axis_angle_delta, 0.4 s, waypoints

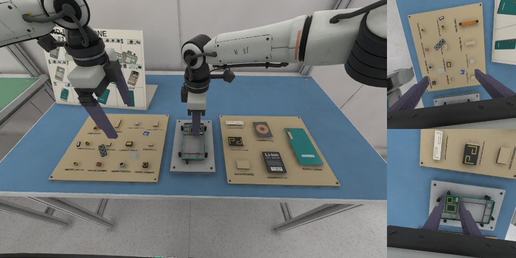R 511 6 43, -1 0 -100, -100 0 1, 41. L 465 228 137, 0 0 -100, 100 1 0, 128. Base. Head 2 50. Camera 147 3 459, 65 2 -76, 3 -100 0

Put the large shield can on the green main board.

right position: -0.2 -0.2 1.2; rotation: 0.00 0.00 1.00 2.0
left position: -0.8 -0.2 -1.0; gripper: 8.8
base: 0.0 0.0 0.0
